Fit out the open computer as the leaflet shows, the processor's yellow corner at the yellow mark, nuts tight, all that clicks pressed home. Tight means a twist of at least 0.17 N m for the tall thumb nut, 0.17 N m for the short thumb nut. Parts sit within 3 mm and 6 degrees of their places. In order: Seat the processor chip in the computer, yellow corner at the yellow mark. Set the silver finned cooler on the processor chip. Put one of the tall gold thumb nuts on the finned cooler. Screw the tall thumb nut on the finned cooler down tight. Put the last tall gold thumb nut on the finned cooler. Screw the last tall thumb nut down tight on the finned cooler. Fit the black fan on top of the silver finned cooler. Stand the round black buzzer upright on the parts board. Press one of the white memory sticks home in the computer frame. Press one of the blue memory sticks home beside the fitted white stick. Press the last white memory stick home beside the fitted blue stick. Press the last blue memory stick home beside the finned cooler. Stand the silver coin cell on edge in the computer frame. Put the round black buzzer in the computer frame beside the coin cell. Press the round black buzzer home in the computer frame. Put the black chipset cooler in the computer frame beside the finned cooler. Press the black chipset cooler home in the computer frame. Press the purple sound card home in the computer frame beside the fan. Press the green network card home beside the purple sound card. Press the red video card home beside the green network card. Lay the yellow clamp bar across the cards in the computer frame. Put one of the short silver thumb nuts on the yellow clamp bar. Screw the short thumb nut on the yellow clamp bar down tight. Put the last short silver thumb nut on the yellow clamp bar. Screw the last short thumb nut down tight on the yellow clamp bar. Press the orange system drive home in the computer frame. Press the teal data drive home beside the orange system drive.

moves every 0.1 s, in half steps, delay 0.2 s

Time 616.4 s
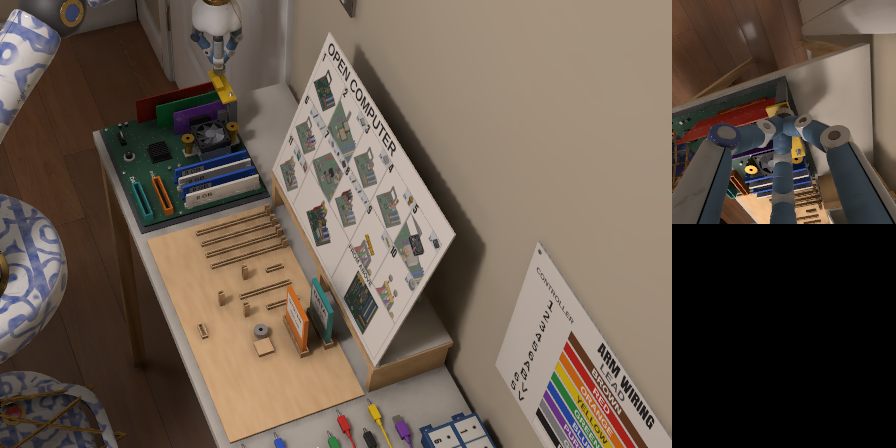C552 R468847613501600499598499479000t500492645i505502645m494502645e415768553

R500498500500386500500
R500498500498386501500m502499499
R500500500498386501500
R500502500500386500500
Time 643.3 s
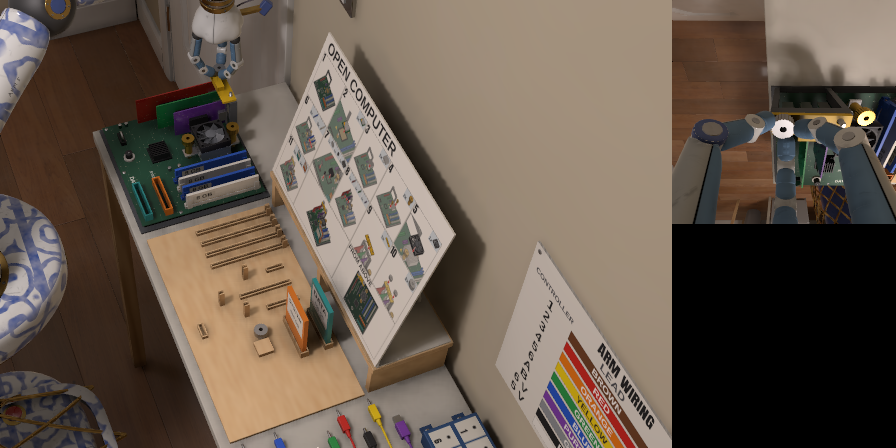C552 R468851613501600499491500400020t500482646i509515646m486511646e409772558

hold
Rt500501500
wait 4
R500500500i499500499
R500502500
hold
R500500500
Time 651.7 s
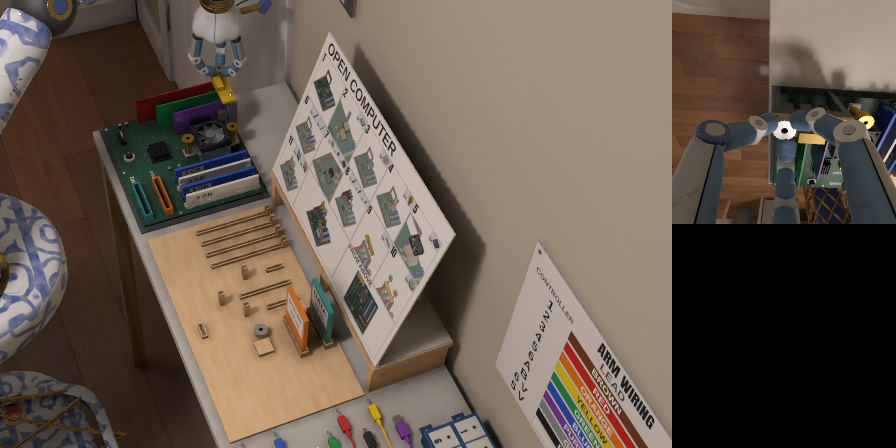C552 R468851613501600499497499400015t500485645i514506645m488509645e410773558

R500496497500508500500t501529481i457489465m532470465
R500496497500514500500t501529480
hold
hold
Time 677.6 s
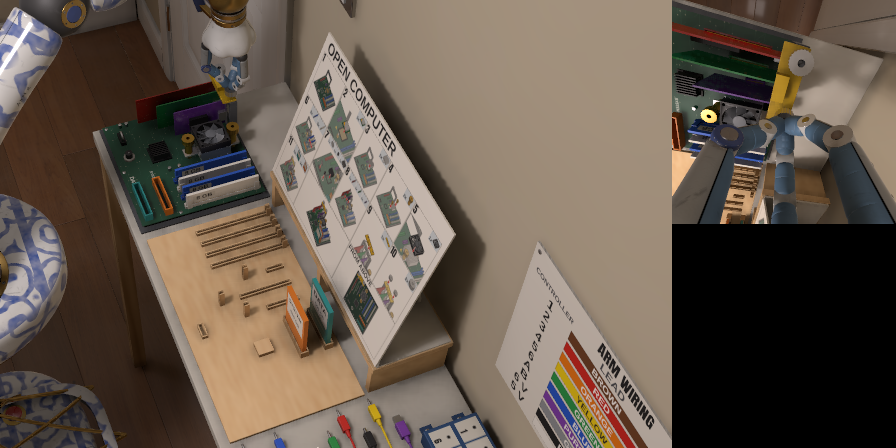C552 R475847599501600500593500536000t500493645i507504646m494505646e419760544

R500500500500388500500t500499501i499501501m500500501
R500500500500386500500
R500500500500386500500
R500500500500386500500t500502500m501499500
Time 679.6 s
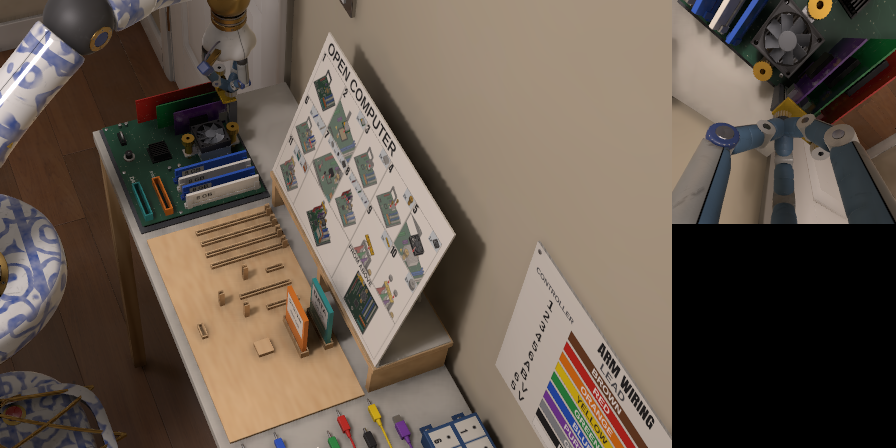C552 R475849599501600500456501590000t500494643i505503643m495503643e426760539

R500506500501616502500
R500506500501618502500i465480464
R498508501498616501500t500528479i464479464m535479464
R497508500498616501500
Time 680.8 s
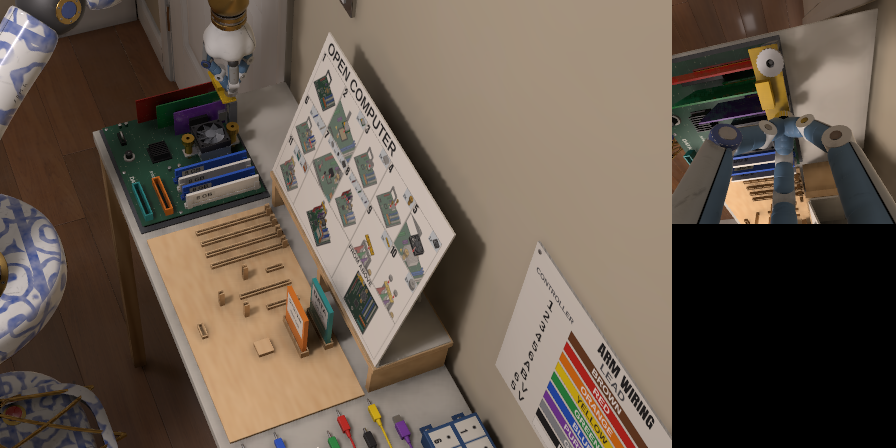C552 R475848599501600499588499452000t500494644i505503644m495503644e415762549

R500510500500616500500
R500510500500618500500
R500510500500618500500
R500510500500614500500
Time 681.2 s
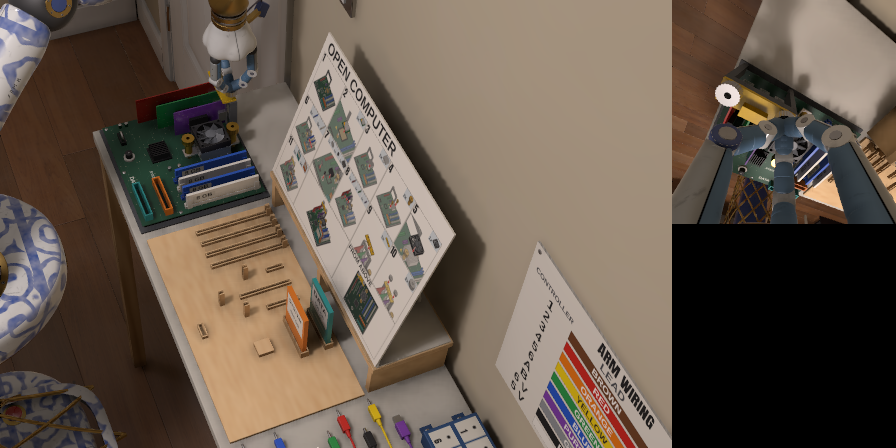C552 R475848599501600500523499403000t500494644i505502644m495503644e411764552

R500510500500592500500
R500510500500568500500
R500510500498538501500
hold
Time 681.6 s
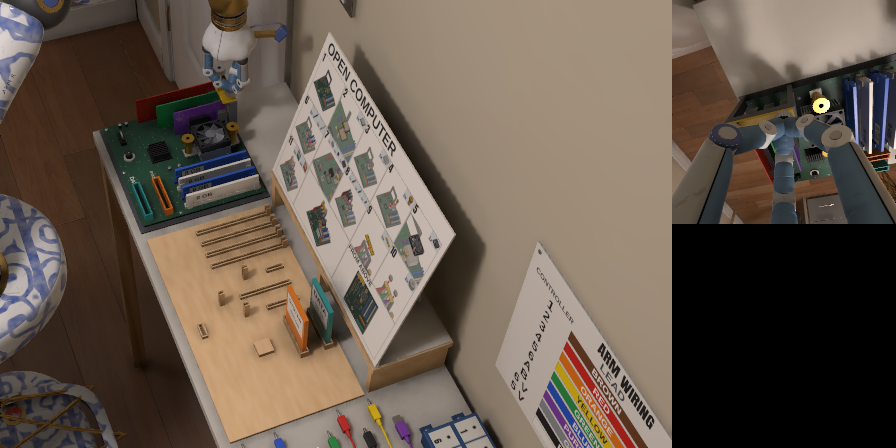C552 R475848599501600500453500412000t500494644i505502644m495503644e409766555

hold
R500500500500502500500
R499490498500498500500
R499488498500478500500i463479462m536479462
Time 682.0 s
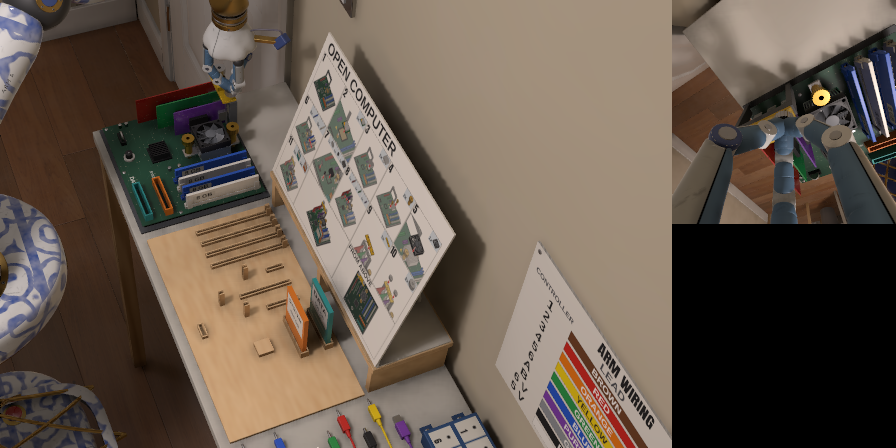C552 R475848599501600499444500417000t500494644i505502644m495503644e409766555

R498492501500452500500
R501498502500422500500
R500500500500400500500i463479461
R499498498500390500500e509492489
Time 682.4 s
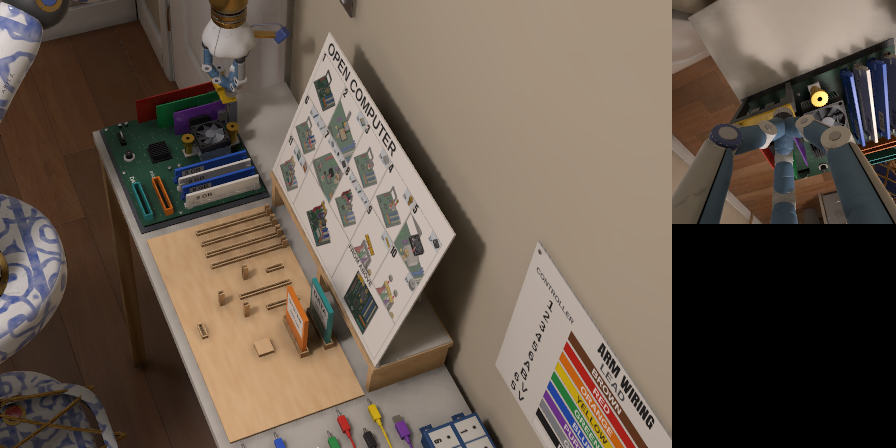C552 R474847599501600499465499406000t500494644i505503645m495503645e410765553

R499498498500386500500
R500500500500384500500t500525483i468481469m532482470
R500500500500386500500t500519487i474484477m526485478
R500498500500386500500t500513492i481488485m519488486
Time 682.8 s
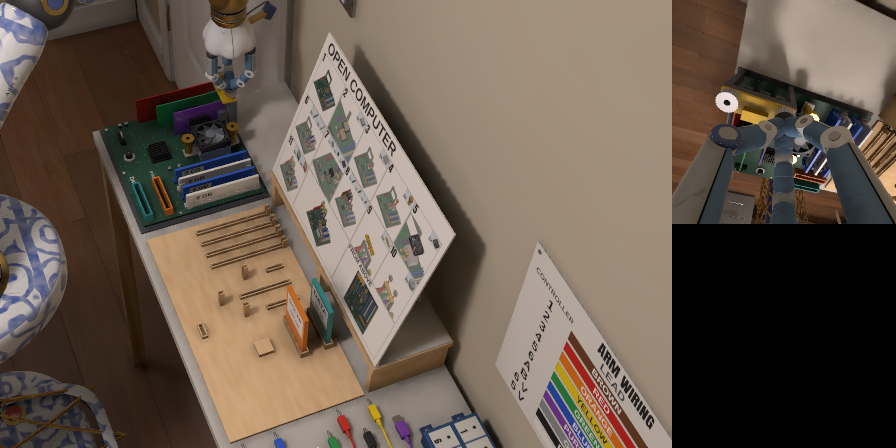C552 R474847599501600499544499410000t500494644i505503645m495503645e413762551

R500498500500386500500t500507496i489493492m511493492
R500500500500386500500t500500499i497498498m503497498
R500500500500386500500t500499500i499500499m500499499
R500500500498386501500
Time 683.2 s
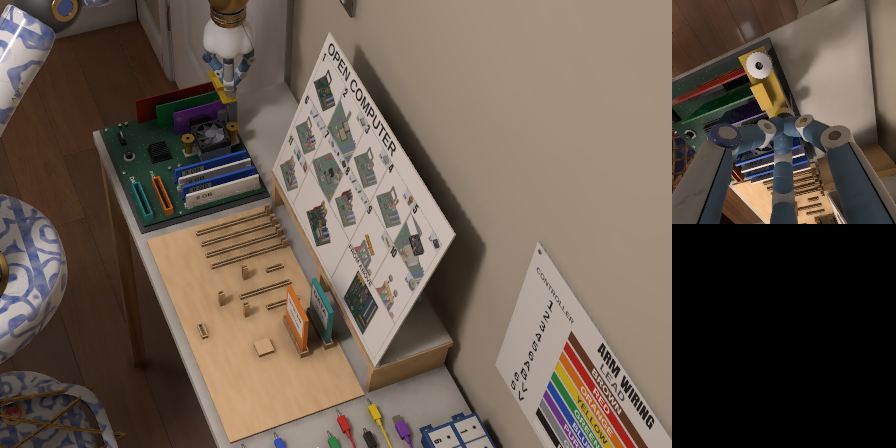C552 R475847599501600499596499473000t500492645i506502646m494502645e416761547

R500500500498386501500t500501499
R500500500500386500500
R500500500500388500500m502498499
R502500499500386500500i497499499m503498499
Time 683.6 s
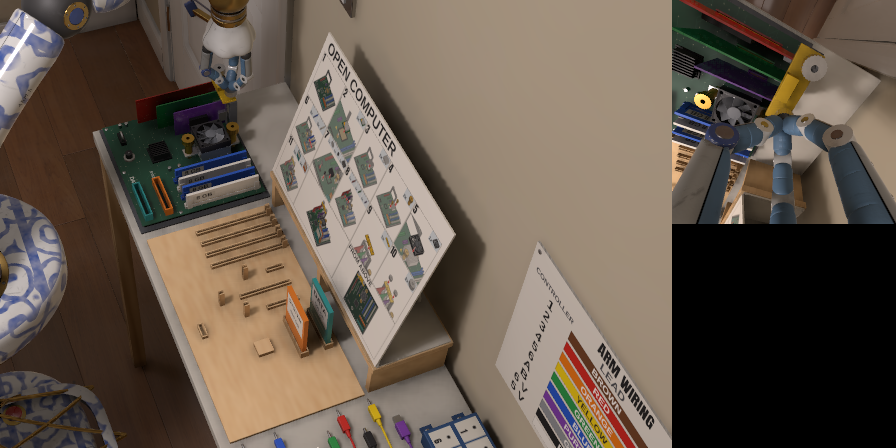C552 R475847599501600499584500554000t500491645i506503646m492503645e420760544

R500500500500386500500
R500498500500386500500t500502500
R500498500500386500500e512500490
R500500500500386500500
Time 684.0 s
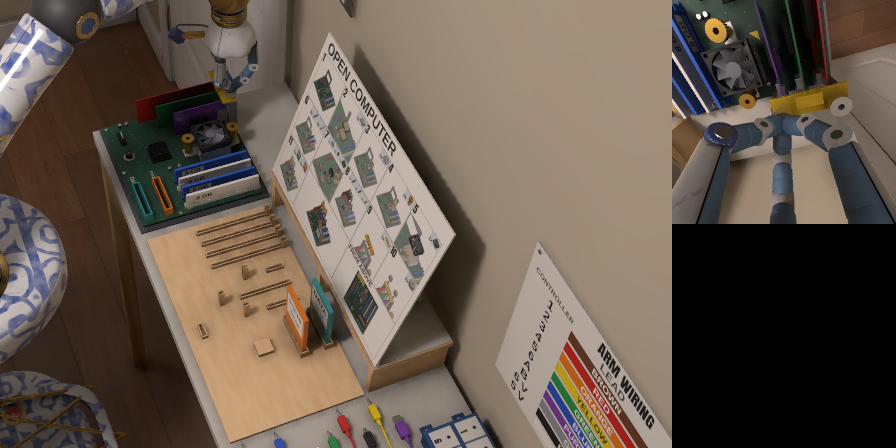C552 R475847599501600500516500599000t500490645i506503646m493502646e424760540

R499502498500386500500t500503499i496499498
R502500499500388500500m503499498
R502500499499392498500
R500500500499410498500m504498498
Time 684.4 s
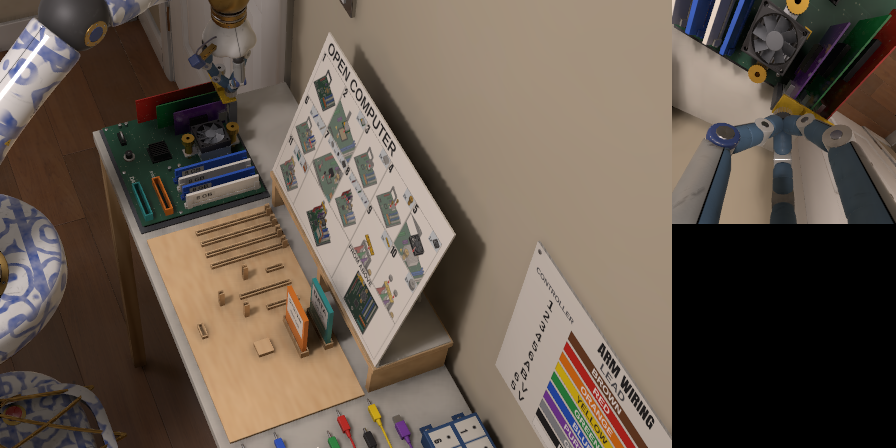C552 R475847599500600500437500577000t500491646i506503646m493503646e427760537

R497502500500434500500
R500510500500464500500
R500516500500492500500
R500514500500522500500
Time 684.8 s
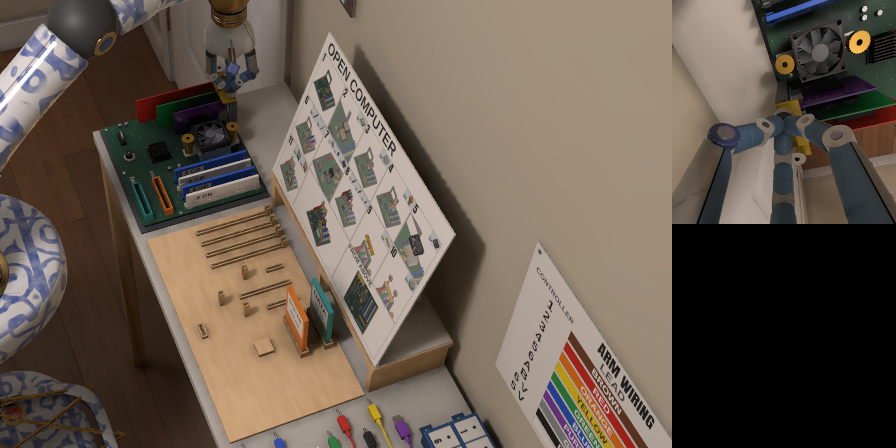C552 R475848599501600499404501529000t500491646i506503646m493503646e430761536

R500512500500550500500t500514492i481490487m518490487
R500512500500580500500t500526483i468483472m531482472
R500512500501602502500t500531476i463479461m537479461
R500510500501614502500
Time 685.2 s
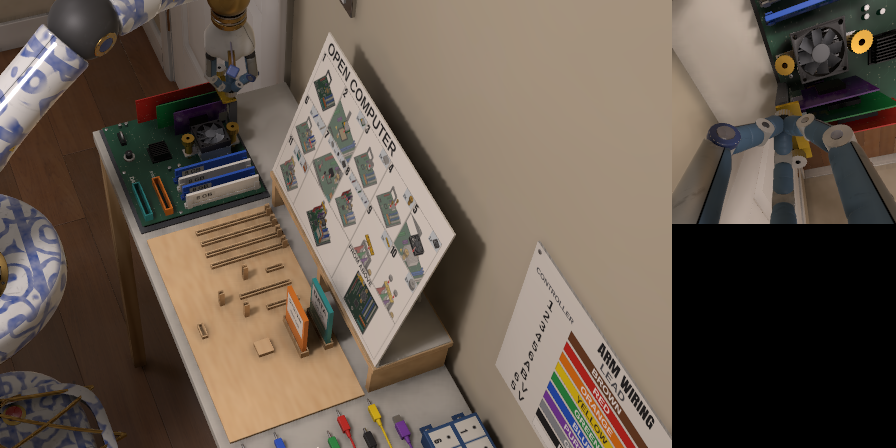C552 R475848599501600500413501549000t500493645i505503645m494502645e428761537

R498510501500616503500
R498510501498618501500i464479462m536480462
R498510501498616501500
R498510501500616500500
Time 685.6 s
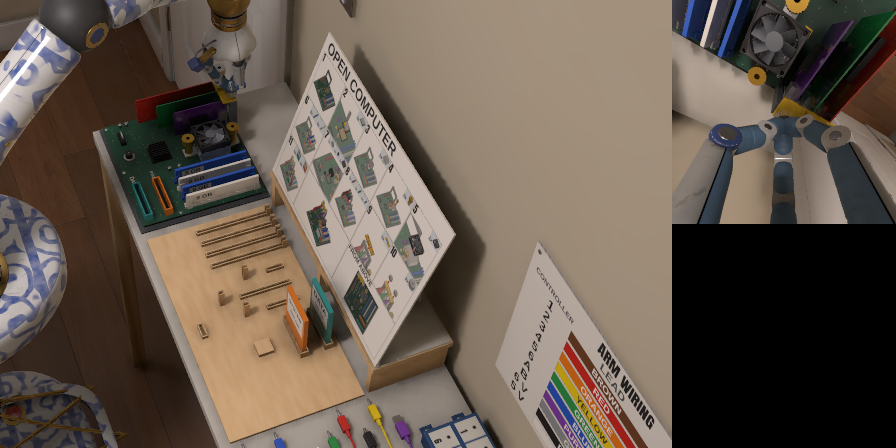C552 R475849599501600500476500597000t500494644i505502644m495502644e425760540

R500510500500616500500
R498510501500618500500
R498510501501618502500t500530478
R500510500501616502500
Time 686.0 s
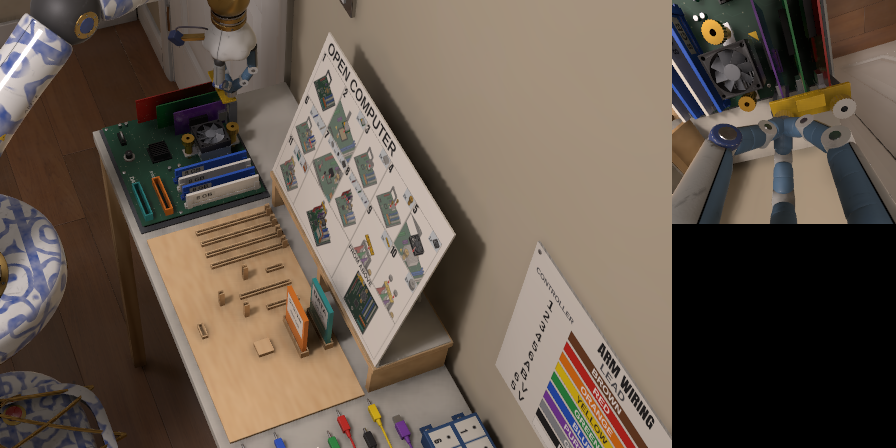C552 R475849599501600499556500583000t500494644i504502644m495502644e421760543

R500510500500616500500
R498510501500616500500
R500510500500616500500e477510522
R500510500500618500500
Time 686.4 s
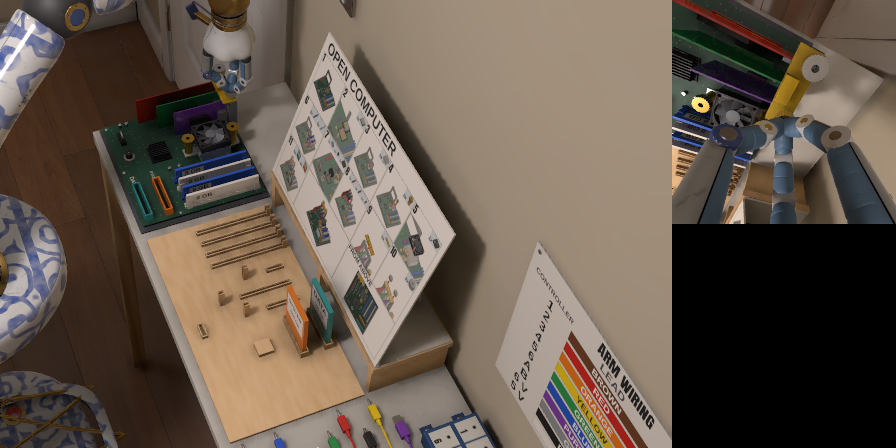C552 R475849599501600499599499513000t500495644i504503645m495503645e417761546

R500510500500618500500t500529477
R500510500500618500500
R500510500500616500500
R500512500500616500500
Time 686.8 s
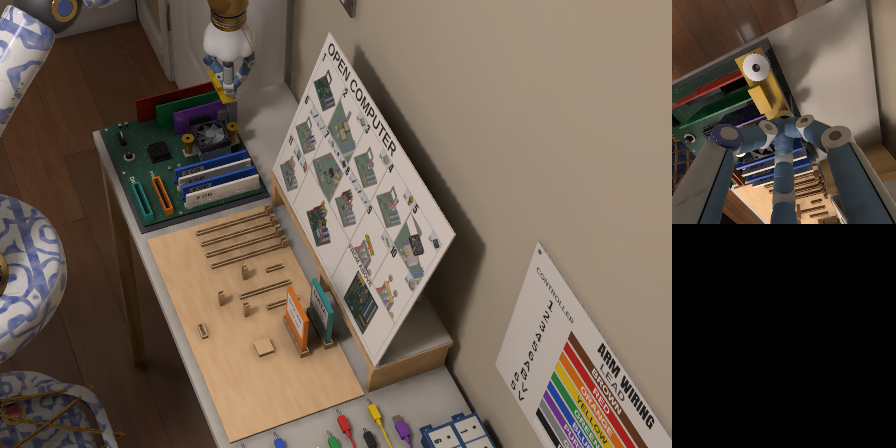C552 R474849599501600500576499435000t500495644i505503645m495503645e413763550

R500512500500616500500
R500512500498618501500
R502512499498614501500
R502512499500594500500
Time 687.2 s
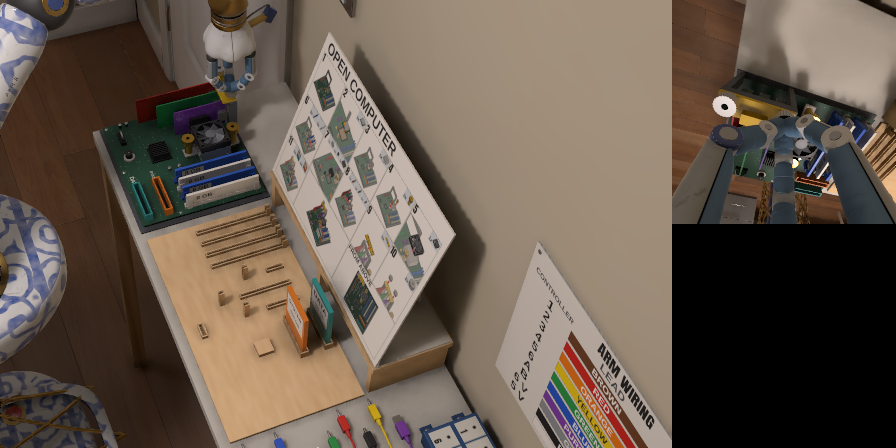C552 R474849599501600500502500400000t500494644i505503645m495503645e410765553

R502512499500568500500
R500512500500538500500
hold
R500512500498504501500
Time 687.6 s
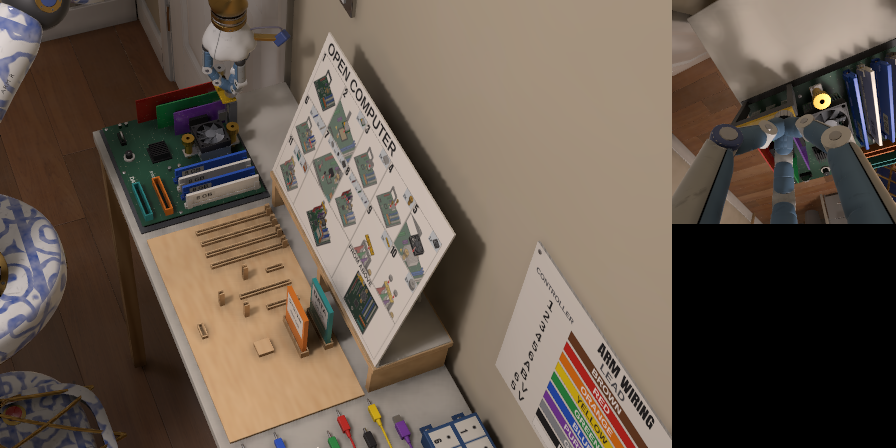C552 R475849599501600500446500416000t500494644i505503645m495503645e409766555

hold
hold
R502500499
R502490499500498500500
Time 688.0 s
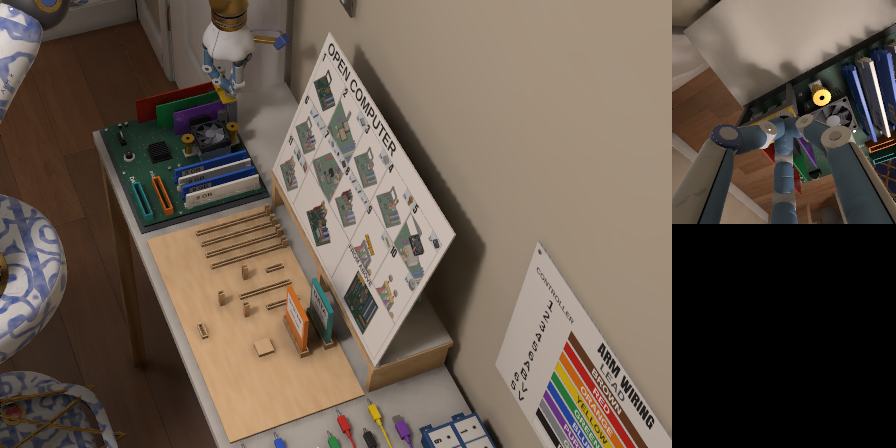C552 R475849599500600500443500418000t500494644i505503645m495503645e409767555

R500488500500478500500
R497492500500452500500
R500498500500422500500
R500500500500400500500e506492492
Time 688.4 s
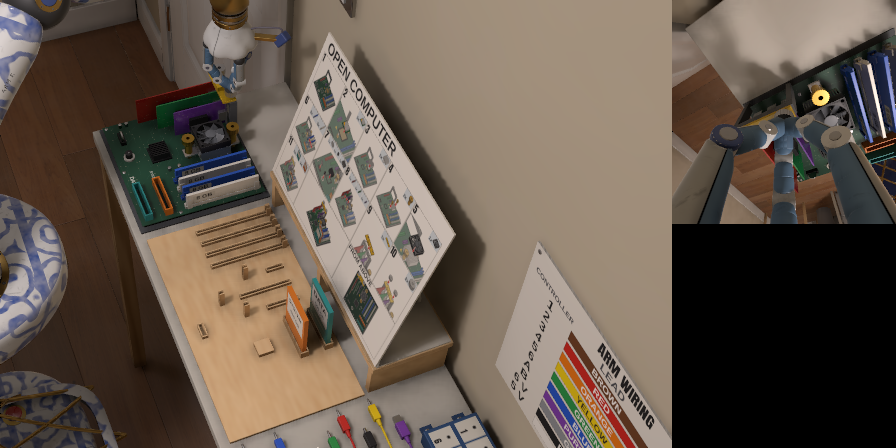C552 R475847599500600499453500412000t500494644i505503645m495503645e409765554

R500498500500390500500
R498500501500386500500
R500498500500386500500t500527480i466480465m534481466
R500500497500386500500t500521484i471484473m529484474
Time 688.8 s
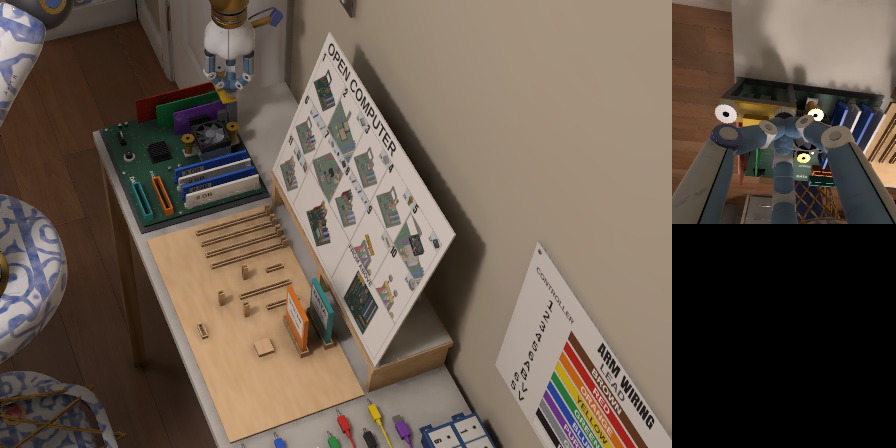C552 R474847599500600499525499403000t500494644i505503645m495503645e412763552

R502500499500386500500t500516489i477488482m523488482
R500500500500386500500t500509494i485491489m516492489
R500498500500386500500t500503497i493496495m508496495
R500498500500386500500t500498500i499499499m501500499
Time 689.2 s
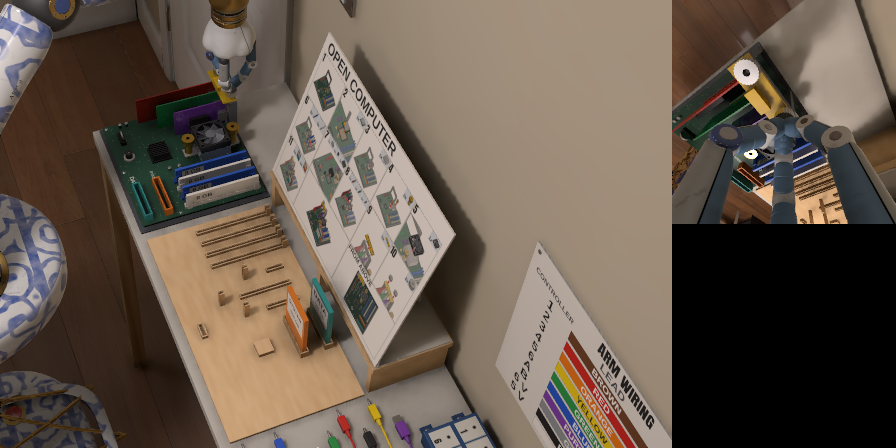C552 R475847599501600499589499454000t500494645i505503645m495503645e415761548

R500500500500386500500i499500499
R500500500500386500500m501500499
R499500498500388500500
R500500500500386500500
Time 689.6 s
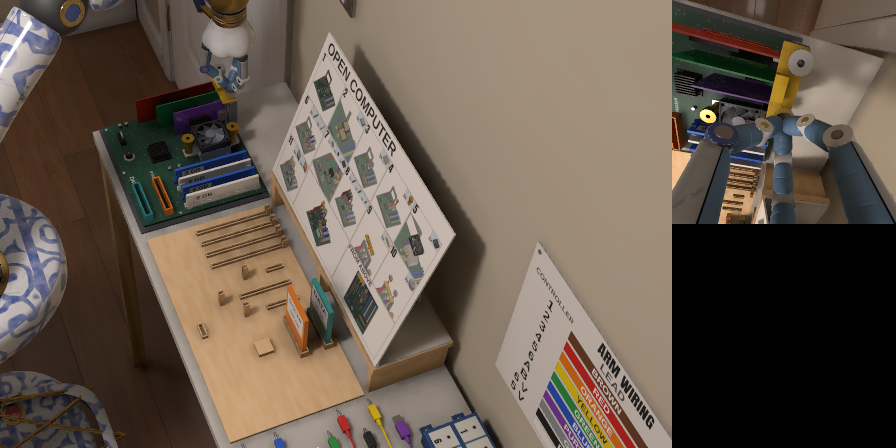C552 R475847599501600499593499536000t500491645i507503645m493503645e419760545

R500500500498386501500t500501499
R500500500498386501500m503499499
R500500500500386500500t500502500i497499499
R502500499500386500500t500502500e512500490
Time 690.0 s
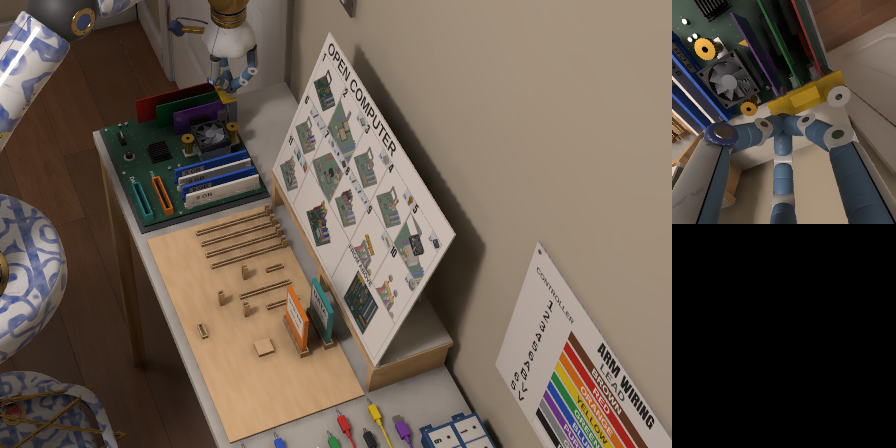C552 R475847599500600499536501593001t500491645i507503645m493503645e423760541

R500500500500388500500
R498500501500386500500
R500500500500386500500t500502499
R500500500500390500500
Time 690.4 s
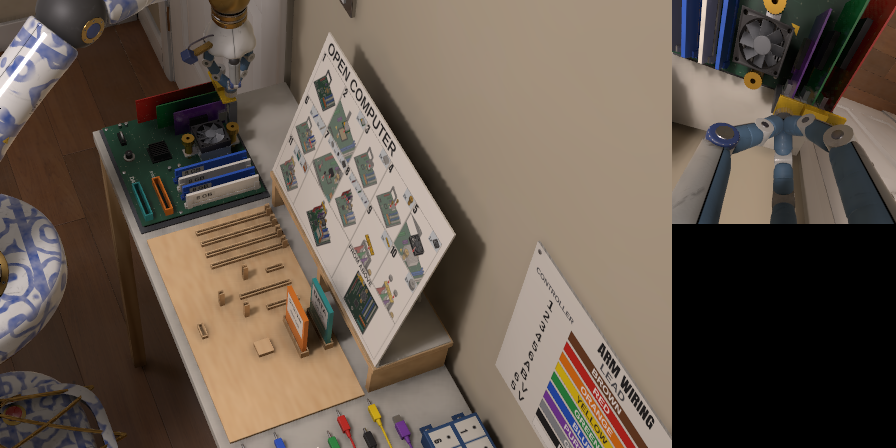C552 R475847599500600499455501589000t500491645i506504646m493503646e426760539

R500500500500410500500m504499499
R500502497500434500500
R500510497500466500500t500503500i496499499
R500516500500492500500
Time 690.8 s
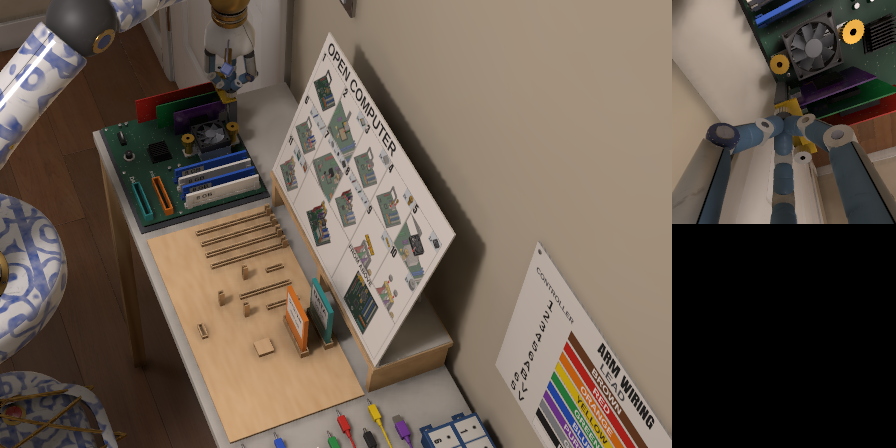C552 R475847599500600499407501536000t500491645i506504646m493503646e429761536

R498514501500522500500t500503499
R500514500500550500500t500508496i489494494m510495494
R500514500500580500500t500520487i474486479m525486479
R500512500500602500500t500530477i463480462m536480462
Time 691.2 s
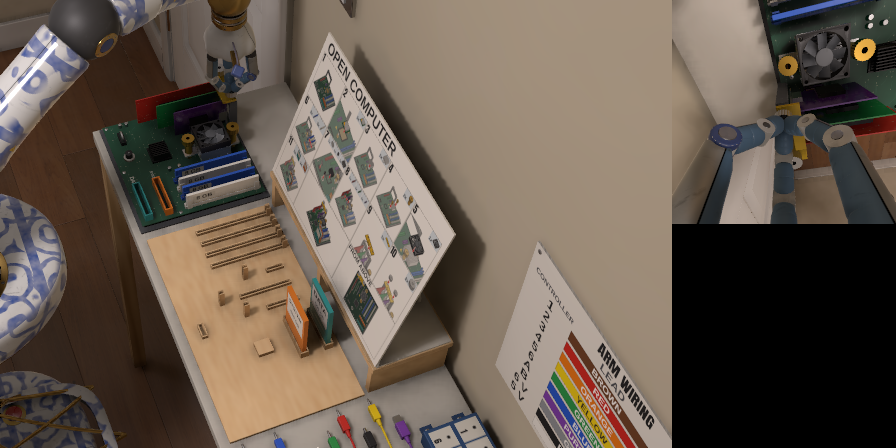C552 R475848599501600500407501538000t500492646i506504646m493504646e429761537

R501512502500614500500t500530476i463479461m536479461
R501510502500618500500
R501510502501616502500m536479462
R501510502501616502500t500529478i463479462
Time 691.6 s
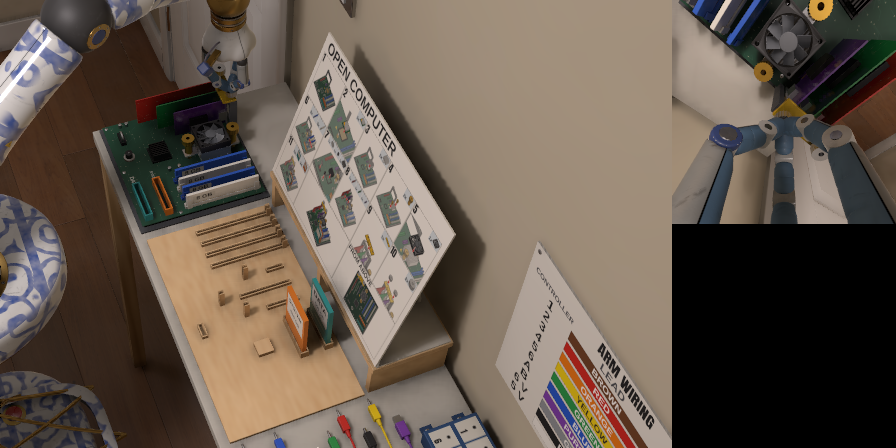C552 R475849599501600500456501590000t500494644i505503645m495503644e425760540

R501510502498618501500
R500510500498618501500
R500510500500616500500
R500510500500616500500
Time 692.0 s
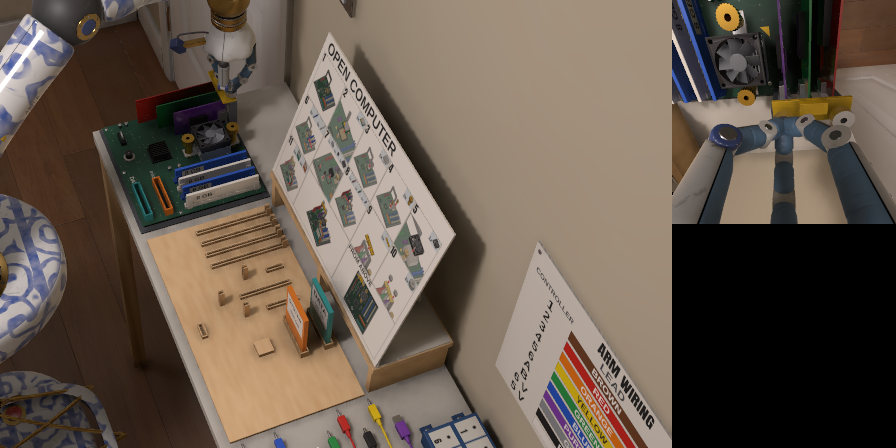C552 R475849599500600499538501593000t500494644i505502645m495503644e422760543

R500510500500616500500
R500510500500616500500e477508522
R500510500500618500500
R500510500500618500500
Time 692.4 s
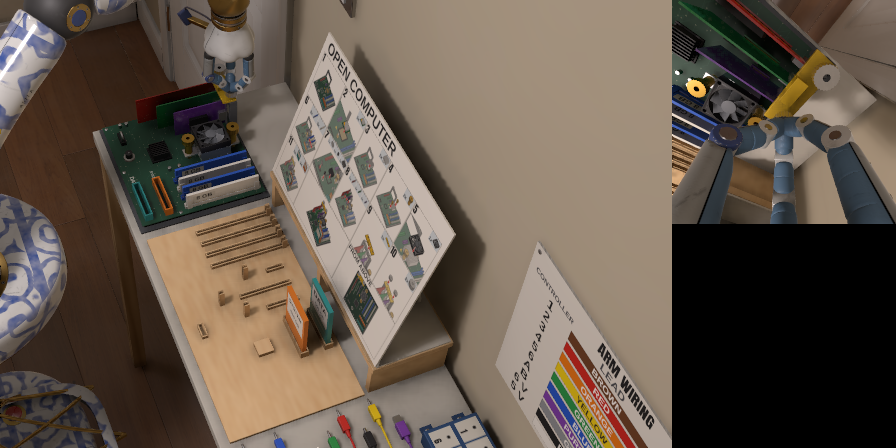C552 R475849599501600500594500534000t500494644i505502645m495503645e418761546

R502510499500616500500
R499510498500616500500
R499510498498616501500
R499510498498618501500
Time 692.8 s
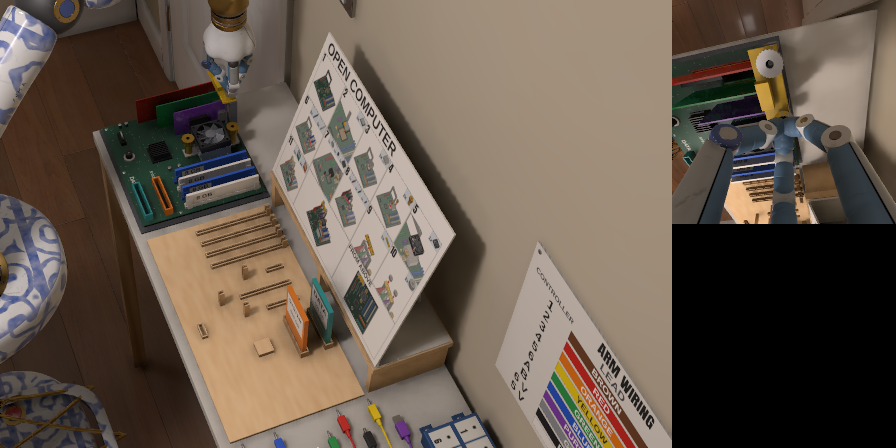C552 R475849599501600500588499452000t500494644i505502645m495503645e414762550

R500512500500618500500
R500512500500616500500
R500512500500616500500
R500512500500614500500
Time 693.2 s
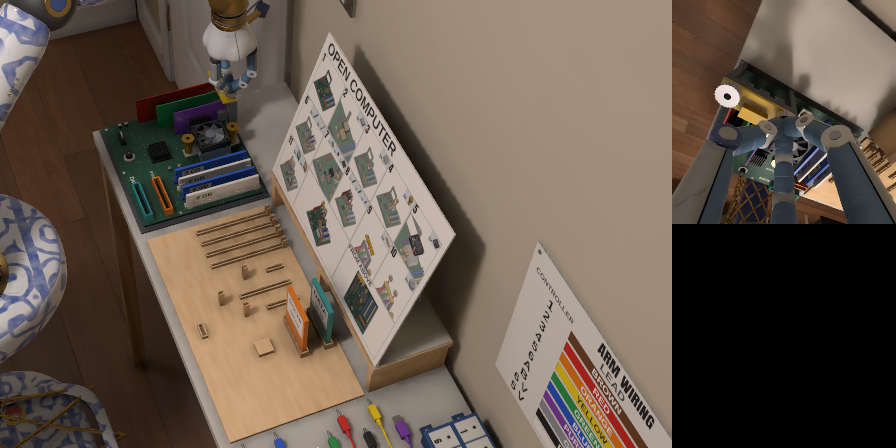C552 R475849599501600500523500403000t500494644i505502645m495503645e411764553

R499512498500594500500
R500512500498568501500
R500512500498538501500e494514511
Re494510508
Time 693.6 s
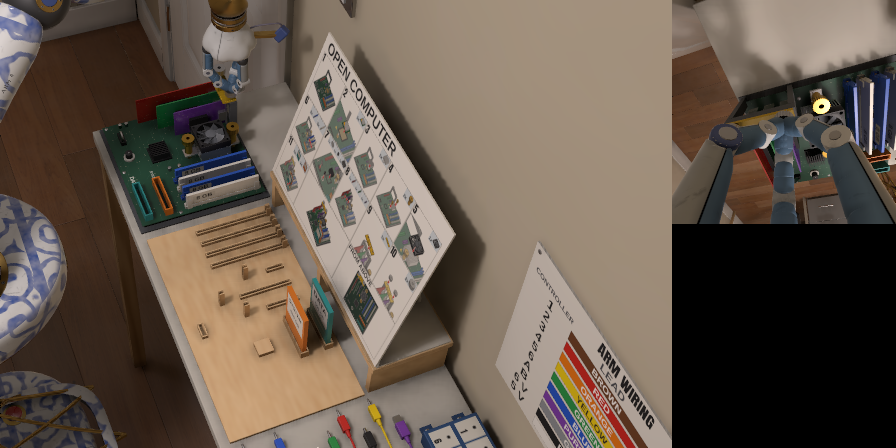C552 R475849599501600500453500412000t500494644i505502645m495502645e409766555

R499512498500504500500
hold
hold
R500500500t500530477
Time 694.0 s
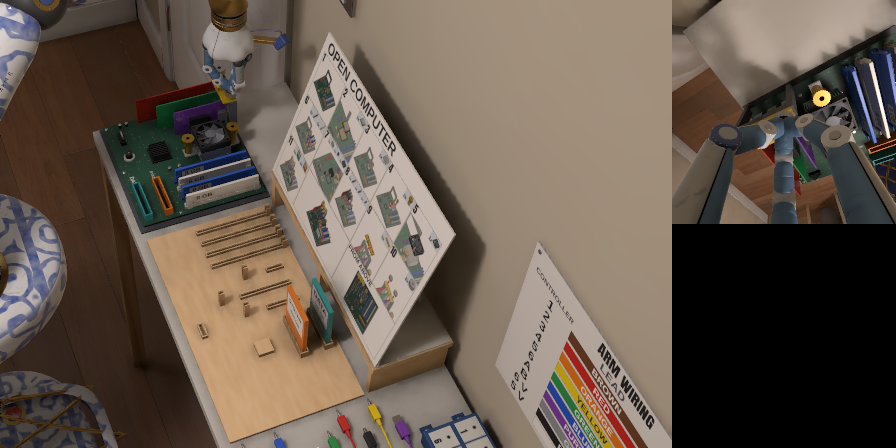C552 R475849599501600500444500417000t500494644i505502645m495502645e408767556

R500490500498498501500
R500488500500478500500
R499492498500452500500i463479461
R500498500500422500500
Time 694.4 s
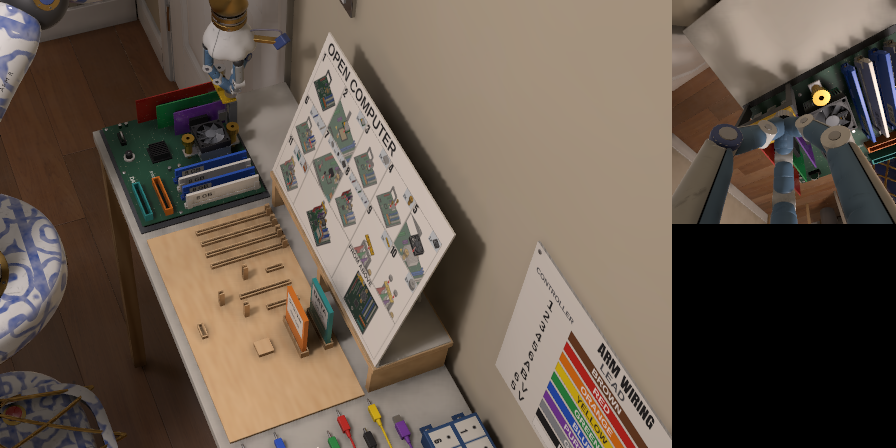C552 R475848599501600499446500416000t500494644i505503645m495503645e408766555

R500500500500400500500
R500500500500390500500
R500498500500386500500
R500498500500384500500t500527479i465481464m534480465
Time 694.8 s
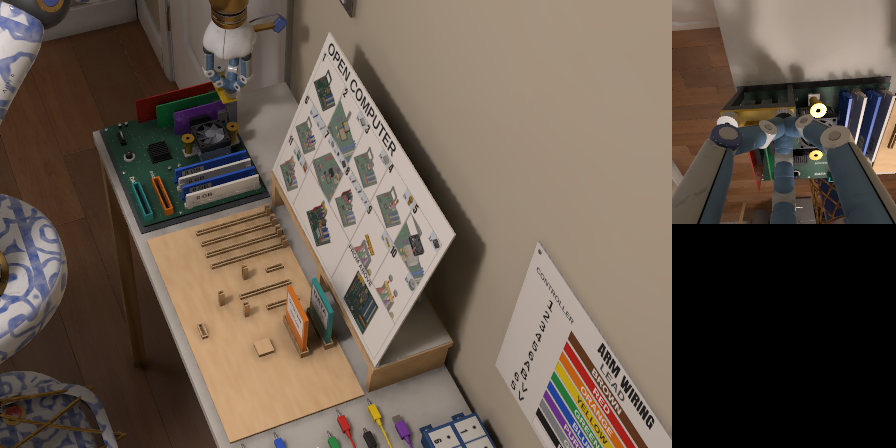C552 R474847599501600499504499400000t500494644i505503645m495503645e411764553

R500500500500386500500t500522484i471484473m528483473
R500500500500388500500t500516489i477487481m522487481
R500498500500386500500t500510494i485491489m515491489
R499498498500386500500t500503497i493496495m507495495e512496490
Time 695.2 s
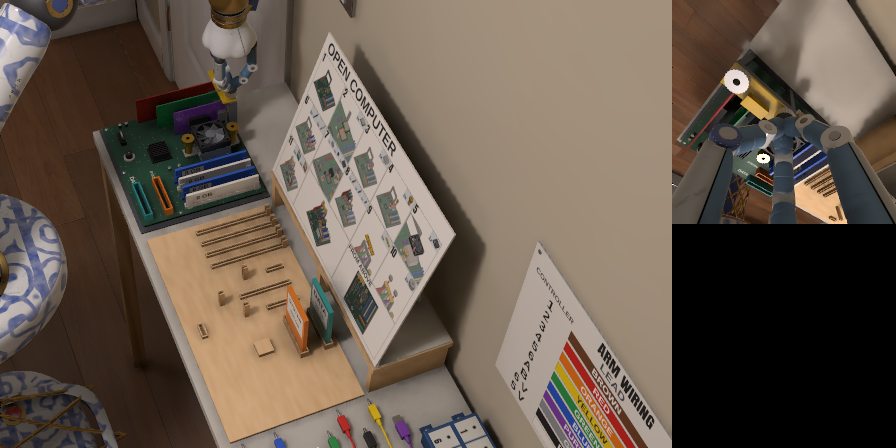C552 R475847599501600499577499437000t500494644i505503645m495502645e414762549

R500500500500386500500t500499500i499500499m500499499
R500500500500386500500
R502500499500386500500i499499499
R499500498498386501500t500501499i498499499
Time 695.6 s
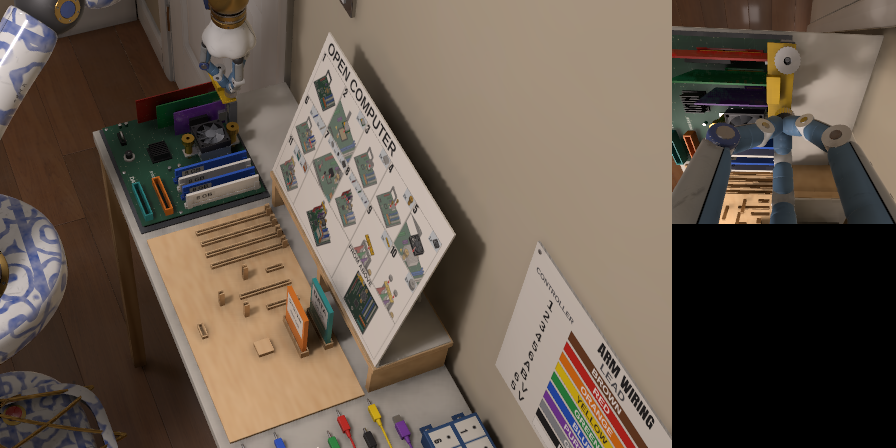C552 R474847599501600500599499515000t500491645i506503646m493502645e417760546

R498500501498388501500
R500500500500388500500
R502500499500386500500
R500500500500386500500i497499499
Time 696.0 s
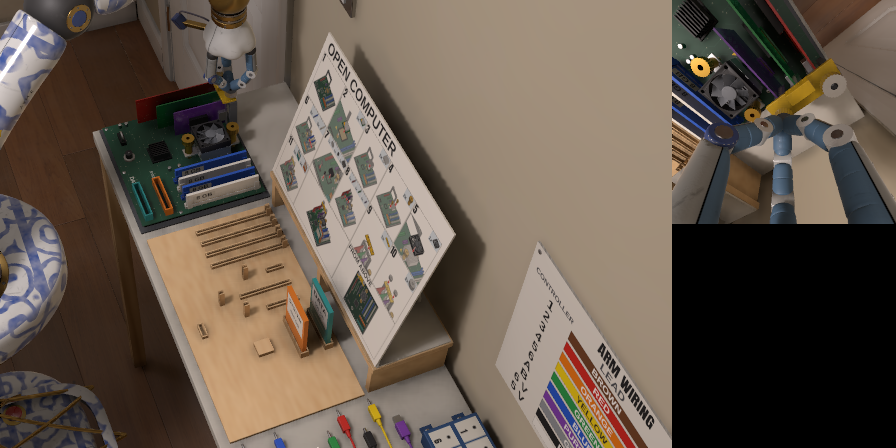C552 R475847599500600499555500584000t500490645i507503646m493503645e421760543

R500500500500386500500t500502500m503498499
R500500500500386500500
R500500500500388500500
R500500500500386500500t500503499
